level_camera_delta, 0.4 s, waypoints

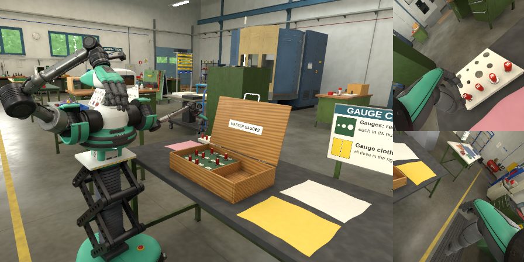R -276 132 855, 0 100 0, 75 0 -66, 96, tips 15 -12 123, 21 106 124, 4 106 125, -13 107 122, -28 104 102. L 66 473 1903, 0 100 -1, -84 -1 -54, 26, tips 15 -27 124, 23 -67 125, 6 -67 125, -10 -40 66, -22 -39 59. Base. Camera 573, 1 25 97, 100 -3 0

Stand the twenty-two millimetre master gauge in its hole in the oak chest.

R500500500 L501548504501497499500t500500500i500500501m500501500r500500500l500500500 B500500500
